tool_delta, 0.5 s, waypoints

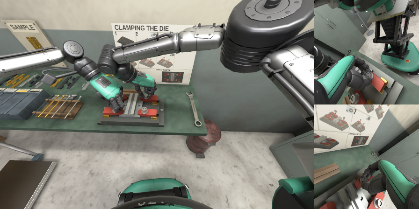R -48 343 351, 0 100 -1, 89 0 45, 14, tips 15 33 125, 23 61 125, 6 62 125, -10 42 58, -21 41 52. L -173 344 272, 0 100 0, -88 0 47, 13, tips 14 -33 124, 23 -61 125, 6 -60 125, -10 -43 56, -22 -42 51. Base. Camera 427, 1 76 65, 100 -1 0

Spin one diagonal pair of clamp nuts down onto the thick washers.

R500500500500501414504t500497500i500502500m500502500r500500500l500501499 L501500500499500416504t500503500i500498500m500498500r500500500l501501501 B500500500
